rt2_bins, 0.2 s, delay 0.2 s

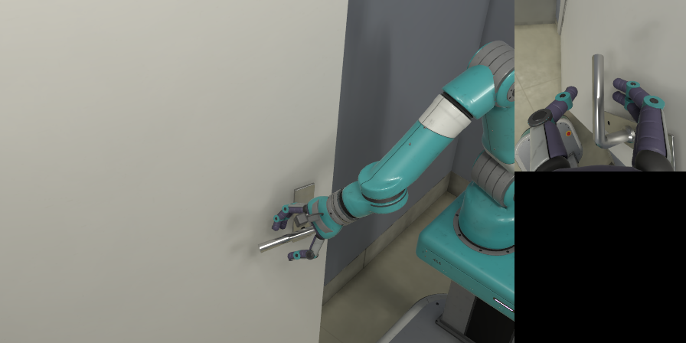R 450 -210 1031, 38 -59 -71, -31 -81 50, 44, tips 0 -36 123, 10 22 123, -10 22 123. Camera 1208 440 2224, -50 -48 -72, -69 73 0

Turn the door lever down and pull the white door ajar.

0 125 152 143 128 128 128 174 128 126 128 128 128 128 128 129 128
